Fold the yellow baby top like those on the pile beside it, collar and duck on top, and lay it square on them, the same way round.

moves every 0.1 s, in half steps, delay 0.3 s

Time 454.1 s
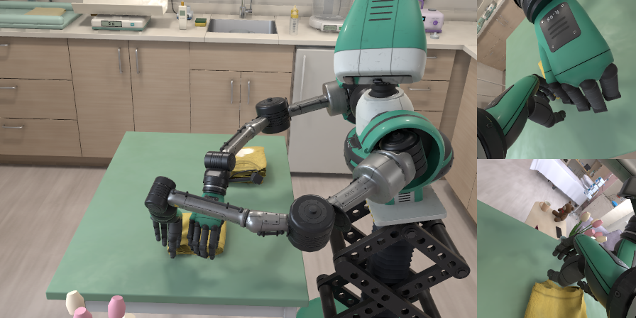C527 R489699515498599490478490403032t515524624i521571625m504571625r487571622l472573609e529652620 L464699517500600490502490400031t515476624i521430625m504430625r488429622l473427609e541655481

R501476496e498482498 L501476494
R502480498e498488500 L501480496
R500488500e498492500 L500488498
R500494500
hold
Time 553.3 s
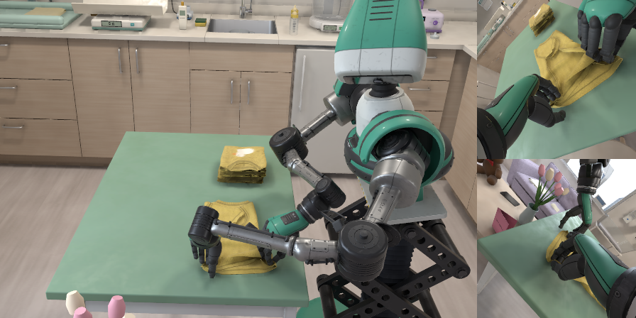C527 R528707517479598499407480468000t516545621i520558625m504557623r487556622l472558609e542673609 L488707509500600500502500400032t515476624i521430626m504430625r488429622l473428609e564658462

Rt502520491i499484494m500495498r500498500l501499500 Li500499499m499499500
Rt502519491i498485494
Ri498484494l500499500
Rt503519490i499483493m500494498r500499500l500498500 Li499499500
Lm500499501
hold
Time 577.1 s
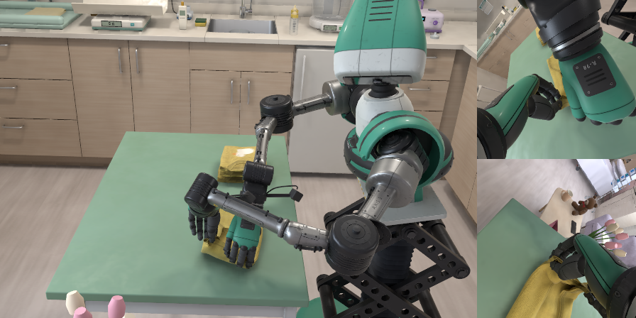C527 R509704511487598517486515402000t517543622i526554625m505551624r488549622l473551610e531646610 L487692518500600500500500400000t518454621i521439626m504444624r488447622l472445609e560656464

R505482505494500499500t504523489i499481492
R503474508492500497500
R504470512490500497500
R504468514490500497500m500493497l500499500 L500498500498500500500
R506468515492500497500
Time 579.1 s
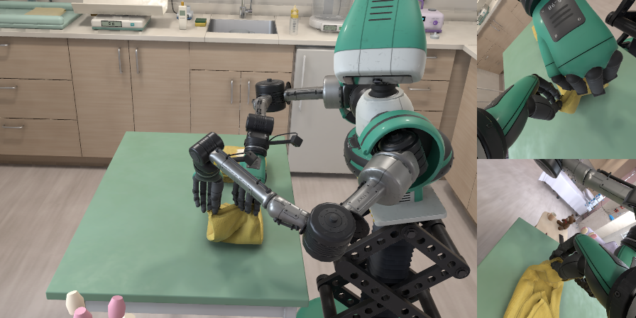C527 R514682537493599486488486402000t516545622i523555626m504552625r487548622l472549610e529647651 L488682536500599484500484401000t518454621i521439626m504444624r488447622l472445609e548654472

R502510556492498497500 L501508554492500499500
R501514554492498497500 L503514552492500501500e474496532
R501516552492500497500 L503516550492500501500
R503520548492500497500 L501518548494500501500
R500524546494500497500 L500522546494500501500
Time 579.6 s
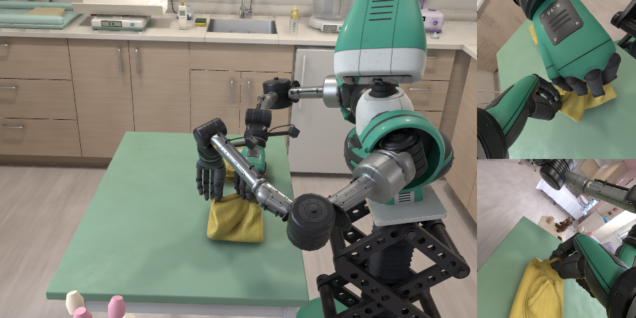C527 R515682552495597477488477403000t516545622i523555626m504552625r487548622l473549610e537652668 L489682551500597476500476403000t518454621i521439626m504444624r488447622l472445609e540654482

R500526542494498497500e534508540 L502524542494500501500
R501528538494498499500e531506536 L501526540494500501500
R501530536494500499500 L501528534494500501500
R500530532494500497500 L500528530494500501500
R500528528494500497500 L502528528494500501500
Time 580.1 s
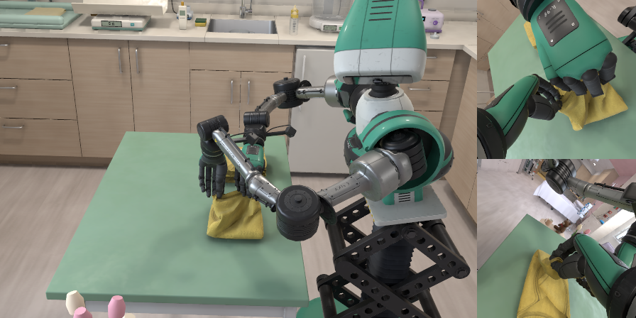C527 R516689565498595469488469406000t516545622i523555626m504552625r487548622l473549610e548656682 L490689564500595469500469405000t518454621i521439626m504444624r488447622l472445609e534655493

R501528524496500499500 L501528524496500501500
R501526520496500499500 L501526520496500501500
R500524516 L500524516
R499516510498500500500 L501516510498500500500
hold
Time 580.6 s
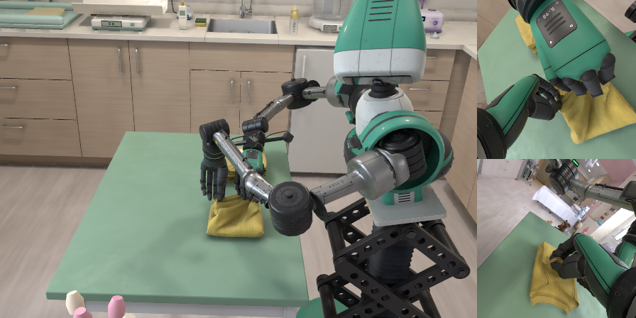C527 R516696572499593464488465407000t516545622i523555626m504552625r487548622l473549610e555658687 L490696572500593464500464407000t518454621i521439626m504444624r488447622l472445609e532657498

hold
hold
R502500500
hold
R502500500 L500500502
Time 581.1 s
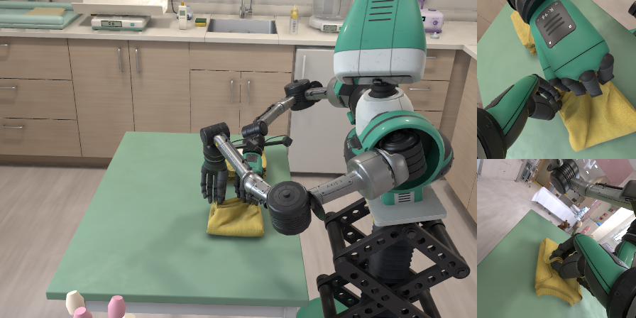C527 R516699574499593463488463408000t516545622i523555626m504552625r487548622l473549610e557660688 L490699574500593463500463407000t518454621i521439626m504444624r488447622l472445609e532658500

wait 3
R502502502 L499502504
R501506504 L499506506
R501508506 L499508508
R501508508 L499508510
R501508506 L499506508
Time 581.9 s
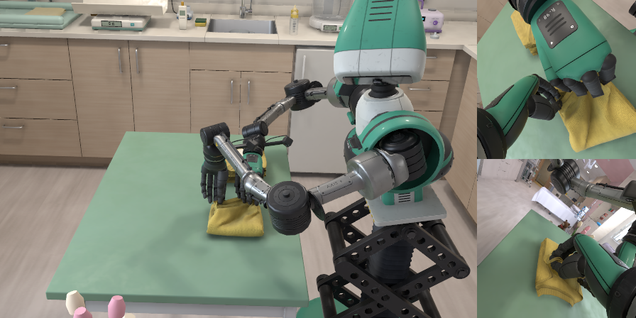C527 R517700574499593463488463408000t516545622i523555626m504552625r487548622l473549610e558660689 L490700574500593463500463407000t518454621i521439626m504444624r488447622l472445609e532659501

R501506504i496481492 L499506506
R501504504504500499500t501516493i497486494m500496498r500502500l499503500 L499506510504500499500t500487494i499514495m500504498r500498500l500498500
R501504504510500499500t500503499i497495497m500501499r500506500l498508501 L500506514510500501500t498502500i499506498m500499500r500495500l500495500
R501502506514500500500t499488502i498506499m500510500r500517502l500514500 L500504514514500500500t497514503i500499500m500494501r500492500l500495499
R501500508518500502500t499491503i498501499m500504501r500507500l500506500 L501502510518500500500i500501500m500496501l500494500
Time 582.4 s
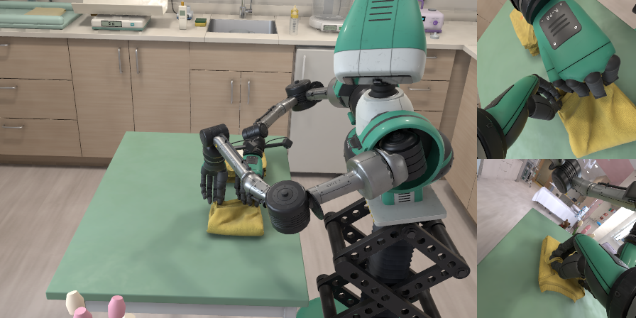C527 R517702576499593463488463408000t516545622i524555626m504552625r487548622l473549610e559661689 L490702576500593463500463407000t518454621i521439626m504444624r488447622l472445609e532659503

R499500510520500501500t499485502i498506499m501508501r500507499l501505499 L501502508520500501500t498518502i500493500m500492500r500491500l500490500
R499502510522500499500t500494501i499503500m500503501r500501498l501504499 L501502506522500501500t499506501i500498500m500498500r500497500l500495500
R499502510522500499500t500492500i500508500m500508500r500508499l500509500 L501502506522500501500t500507500i500493500m500494500r500493500l500493500
R499500510520500501500t500499500i501503501m500502500r500503500l500504500e481480491 L501502506520500499500t500501500i500497500m500497500r500497500l500497500
R501502510514500500500t500494500i500507501m500506500r500507500l500507500 L501502508514500500500t500507500i500492500m500492500r500492500l500492500
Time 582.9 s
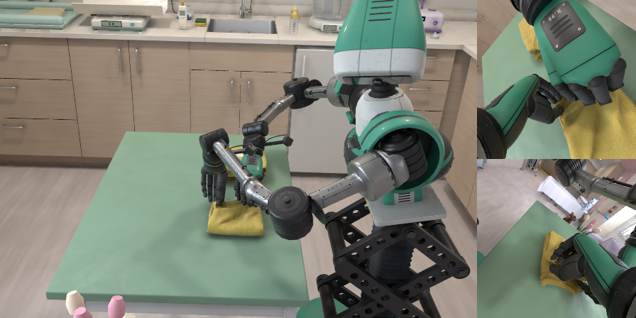C527 R517703579499597478488478403013t515532625i521560625m504561625r487561622l472561609e555657688 L490703580500597478500478403019t515471624i521437625m504436625r488436622l472434609e534664500

R502504512t500498500i500502500m500502500r500502500l500502500 L499504508t500502500i500498500m500498500r500498500l500498500e502500500
R502504512t500493500i500506500m500507500r500507500l500507500 L499504506500500500500t500504500i500496500m500496500r500496500l500496500e498494502
R499504510t500492500i500507500m500508500r500507500l500508500 L501502504
R501504506
Rm500503500r500503500
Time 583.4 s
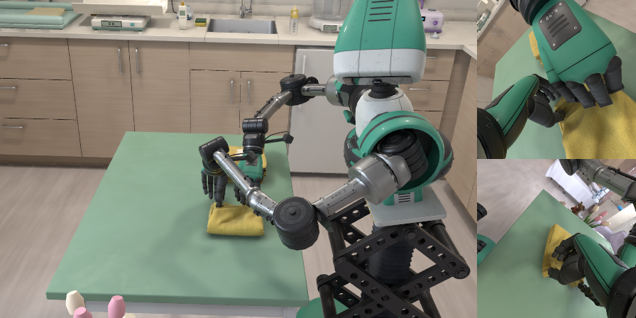C527 R517704582500599490488490401026t515526625i521567626m504567626r487568621l472570609e553654687 L490704583500599490500490401031t514476624i521430625m504430625r488429622l472428609e536665498

hold
hold
hold
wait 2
R498498500
hold
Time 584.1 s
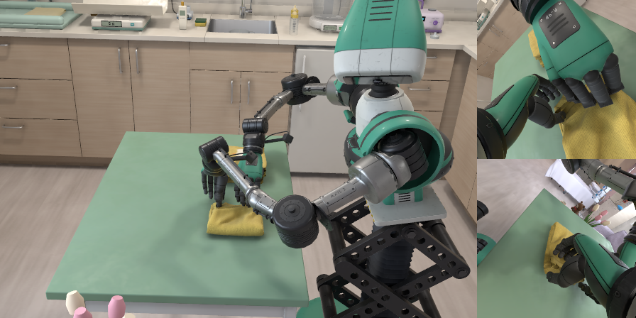C527 R517704583500599490488490401041t515519625i521574626m504575626r487575621l472577609e554654688 L490704583500599490500490401035t514478624i521428625m504428625r488427622l472426609e536666498

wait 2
R501502504496500501500t500499500i500502500m500501500r500502500l500502500 L500502500492500501500t501502500i500498500m500498500r500498500l500498500
R499504506494500501500 L500504500486500500500t501503500i500497500m500497500r500497500l500497500
R499508506490500499500t500497500i500503500m500503500r500503500l500503500 L501506504484500500500r500498500
R499510506488500500500 L501508504484500500500
R501512504488500500500 L500510500488500500500
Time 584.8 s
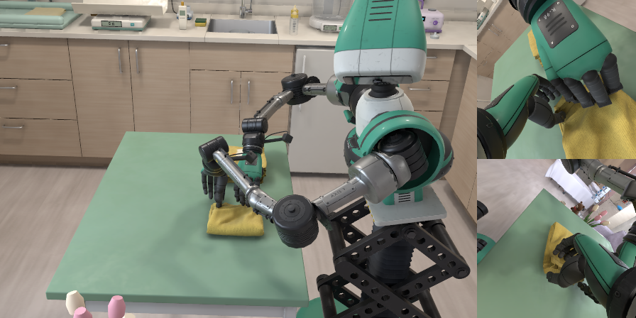C527 R517704583500599489488489401041t515519625i521575626m504575626r487575621l472578609e554654688 L490704583500599487500487401036t515479624i521427625m504427625r488427622l472425609e536665498

R500510502490500501500 L500508500494500499500
L500504500
L500504498498500500500
R500502500 L500504498
hold
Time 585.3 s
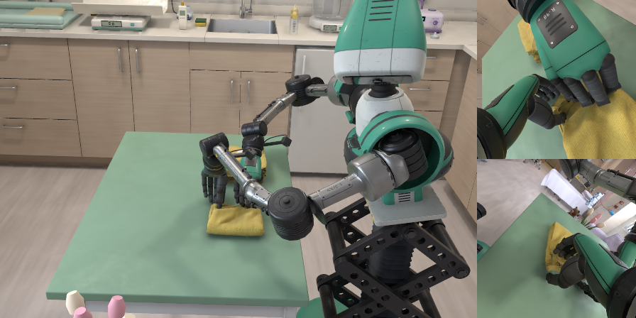C527 R516707584499598479488479403047t515516625i521578626m504578626r487578621l472581609e558657691 L490706583500597476500476403041t515481624i521426625m504425625r488425622l472423609e533663503

Rt500501500i500499500m500499500r500497500l500498500 Lt500498500i500502500m500502500r500502500l500502500
R500504498498500500500t501506499i500497499m500498499r500493500l500493500 L499504496t500492499i500503500r500506500l500506500
R499504496496500499500t501511498i500494499m500497499 L501504494t501484497i500508499m500504499
R501504494494500499500t502520496i500490498m500495499 L501504494496500501500t502475493i499513497m500507498r500504500l500504500
R501502494494500501500t501519496i500490498m500494499r500498500l500498500 L499502494494500501500t502474492i499514497m500508498r500503500l500503500
R501500496494500501500t502522493i499487497m500492498r500497500l500497500 L499500496494500501500i500511498m500507499r500504500l500504500
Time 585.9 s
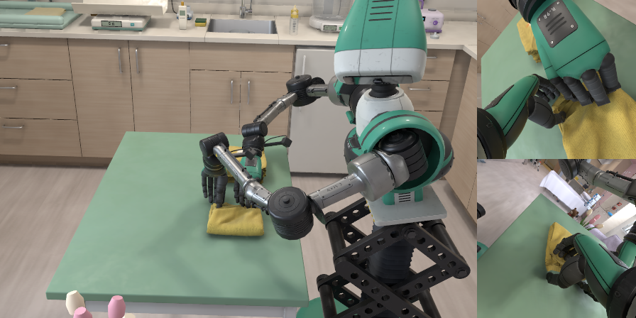C527 R516707584500597478488478403039t515521624i521574625m504576625r487572621l472575609e559657691 L490707582500597476500476403030t515473623i521429625m504427625r488430622l472428609e533663503

R501500496494500499500t501518494i499488498m500491499r500495500l500495500 L499500496494500501500t501492498m500506500r500505500l500505500
R499500496492500499500t501512496i500491498m500493499r500495500l500494500 L499500496492500499500t500501502r500506500l500506500
R499500494492500501500t500506499i500493499m500494500r500494500l500494500 L501498496492500499500t499504503i500502500r500506500l500506500
R499500496490500501500t500503500i500494499r500495500l500494500 L502500498490500499500t499506504i500500501m500501501r500505500l501505500
R501500496490500499500t500502500r500495500 L500500498490500501500t499506503
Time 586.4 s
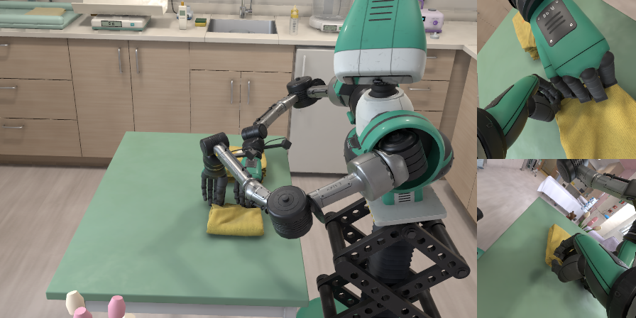C527 R516707582500596472488472405001t517546618i520561623m504564623r487567621l472569609e560659691 L490707581500595470500470405000t517451617i521442623m504438623r488436622l472434609e533662504

R500500498488500500500t500501500i500494499m500498500r500496500l501496500 L500500498488500502500t500505503m500501501r500503500l500503500
R501502496488500500500t500502500i500493499m500498500r500497500 L501498496488500500500t500502501i500501500m500502500
R501502496490500499500t500506498i500492498m500497500r500498500l500498500 L501498496t500499500i500502500m500502500r500502500l500502500
R499498496494500501500t501511496i500490496m500496499r500498500l500498500 Lt500496498i500503499m500503499r500502500l500502500
R499498496t501515493i499487495m501494498r500498500l500498500 L499498496t501489496i499506498m500504499
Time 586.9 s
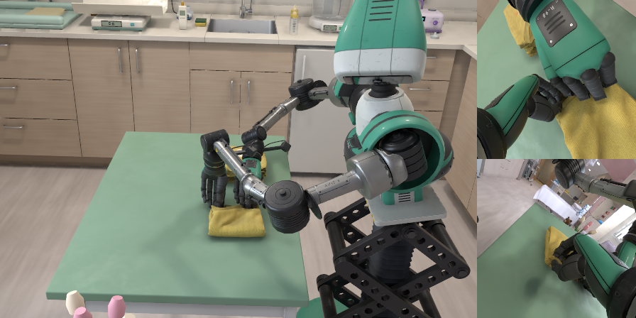C527 R516707581500593463488463408000t517545619i521560624m504561623r487560621l472562609e561660691 L490707580499592461501461408002t516458622i521442624m504439625r488442622l472440609e531661506

R501498494r500498500l500498500 Li499506498
Rt501512495m500496499r500498500 Lr500501500
Rt501511495i500487496l500499500 Lt501495498i500506499r500501500l500501500
Rt501510496i500488496l500499500 Lt501498499i500505499r500502500l500502500
Rt502515493i500484494m501495498r500499500l500498500 Lt502491496i500508497m500502499
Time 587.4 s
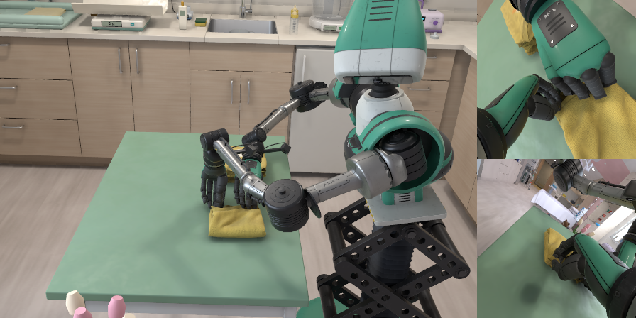C527 R516707580499592460488460409000t517547620i520560625m504558624r487556621l472559609e562662691 L490707579500592460500460408000t515453620i520444624m504444623r488445622l472442609e531660506

Rt502517492m501495498r500498500 Lt502490496i500508497m501503500
Ri499483494m500495498 Lt503483492i499512495m501504499
Rm500495498 Lt503482491i499513495m500504498r500501500l500501500
Rm500495498l500499500 Lt503482491m500504498
Rt501518491i499482493m500495498r500499500 Li499514494r500501500
Rl500499500 Li499515494m500504499r500501500l501501500
Rm501495498 Lt504483491r500501500
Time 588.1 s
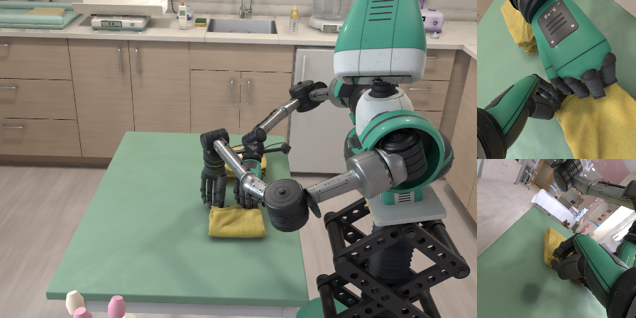C527 R516707580499592460488460409000t517547620i521560625m504556623r487554621l472557609e562662691 L490707579500592460500460408000t515451620i521444625m504447623r488447622l472445609e531660506

Rm501495498l500499500 Lm500505498r500501500l500501500
Li499515494r500501500l500501500
Lm501505498l500501500
Lr500501500
Lt503483491i497515493l500501500
R500498500502500500500t501516493i498483494l500501500 L501498504t503485492i497514494m500503498l499500500
R500496500506500499500t499505499i499490497m500499500r500503500l500504500 L501498510t501496499i499507497m500499500r500497500l500497500
R500496500508500501500t498489503i500500499m500506501r500508500l499509500 L500496514504500501500t501512503i501498499m500493501r500493500l500493500
R501496504510500501500t498483503i500503499m500508501l500509500 L500496512510500501500t500518504i500494500m500491502r500493499l500490500
